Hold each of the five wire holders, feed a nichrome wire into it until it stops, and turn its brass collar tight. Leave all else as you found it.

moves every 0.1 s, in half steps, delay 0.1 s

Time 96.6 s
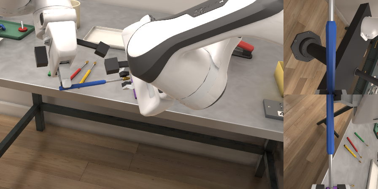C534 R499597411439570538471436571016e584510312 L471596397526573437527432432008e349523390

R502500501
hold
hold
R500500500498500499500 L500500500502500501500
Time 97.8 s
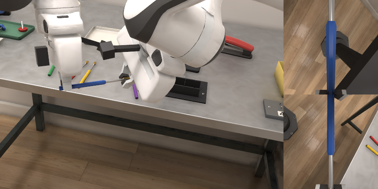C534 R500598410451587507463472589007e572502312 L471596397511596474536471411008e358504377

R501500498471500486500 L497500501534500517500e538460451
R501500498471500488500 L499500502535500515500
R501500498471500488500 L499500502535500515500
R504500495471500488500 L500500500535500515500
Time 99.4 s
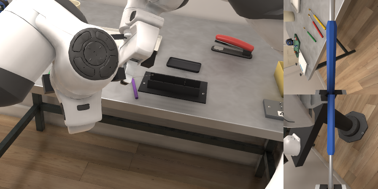C534 R501597408484567427473568568007e552526341 L470595398470562572524578442008e389491350

R499502497482498492509 L500500500520502509500
R499502497492498499500 L501500498507502503500
hold
hold
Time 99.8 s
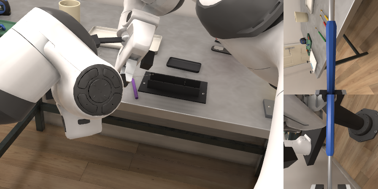C534 R501597407488559420476576560017e547535346 L470595398467551579520586453008e394493353

hold
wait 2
R501494507 L500500500493500497500
R502488512 L500502500483500493500
R503478519 L500502500474500489500
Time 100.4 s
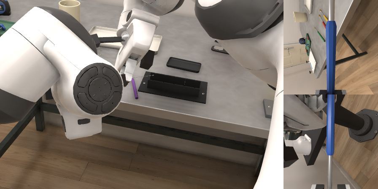C534 R501596408488559420475576560016e546536346 L470595398468553578520585451008e393493352

R503470523504496502500 L500500500469500487500e468484484
R503466519510486507500 L498500499465500485500
R501470509515478511500 L497502501463498484500
R500474504519474512500 L501502503465496485500
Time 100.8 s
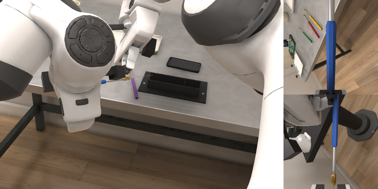C534 R502590412490561422471573561016e543538347 L470595398474572564527569433008e387489349

R503478503521472513500 L502504510468494484500
R505484504522472514500 L504508526474486485500
R509494510522474514500 L508514547483476484500
R523510527522474514500 L511520566487470486500
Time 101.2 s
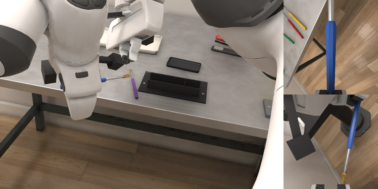C534 R502585413498572431450559563016e544529344 L471596400480588543539548421008e383489350

R539522542522472514500 L515522573487468486500
R555530560522474514500 L517524579487468486500e498546577
R564536570522474514500 L517524579489468485500e499548569
R568538574522474514500 L515522578489468485500e503548560
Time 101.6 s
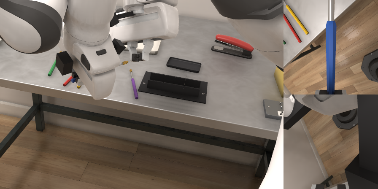C534 R510589422503583444431542559016e548528343 L474601416481594528562533429008e383498368

R567538574522474514500 L517520577489468485500e503548554
R565540573523472512500 L516524581489468485500
R565540573523472512500 L517528579489468485500
R566538576522474514500 L517536579489468485500
